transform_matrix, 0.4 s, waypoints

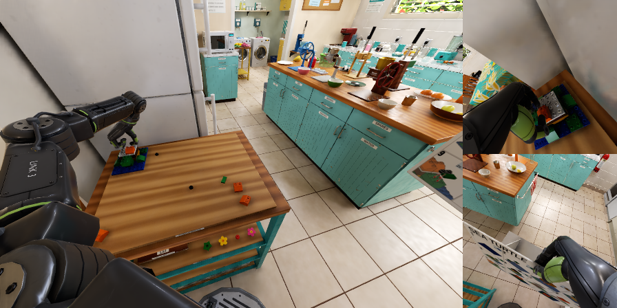R 477 -503 1290, 7 41 -91, 54 -78 -31, 0, tips 15 41 125, 19 53 126, 4 54 126, -13 52 122, -27 52 109. L 410 671 930, 2 -1 -100, 65 -76 2, 9, tips 18 -29 107, 18 -63 108, 7 -43 74, -10 -40 65, -21 -39 59. Base. Head 24 41. Camera 99 34 1361, 69 30 -66, 40 -92 0
right matrix: 0.842 0.536 0.067 0.477 0.466 -0.784 0.411 -0.503 0.272 -0.315 -0.909 1.290; gripper: 0.000; thumb: 0.015 0.041 0.125; index: 0.019 0.053 0.126; middle: 0.004 0.054 0.126; ring: -0.013 0.052 0.122; little: -0.027 0.052 0.109
left matrix: 0.760 0.650 0.018 0.410 0.650 -0.760 -0.011 0.671 0.006 0.020 -1.000 0.930; gripper: 0.009; thumb: 0.018 -0.029 0.107; index: 0.018 -0.063 0.108; middle: 0.007 -0.043 0.074; ring: -0.010 -0.040 0.065; little: -0.021 -0.039 0.059
base: 0.000 0.000 0.000
head: 0.410 0.721

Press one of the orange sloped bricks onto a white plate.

right matrix: 0.842 0.535 0.066 0.477 0.466 -0.783 0.412 -0.504 0.272 -0.317 -0.909 1.290; thumb: 0.018 0.060 0.117; index: 0.020 0.040 0.120; middle: 0.004 0.050 0.125; ring: -0.012 0.051 0.120; little: -0.026 0.051 0.109
left matrix: 0.761 0.649 0.011 0.409 0.649 -0.761 -0.007 0.670 0.004 0.012 -1.000 0.931; gripper: 0.002; thumb: 0.018 -0.033 0.107; index: 0.019 -0.056 0.108; middle: 0.007 -0.044 0.075; ring: -0.010 -0.040 0.066; little: -0.021 -0.039 0.060
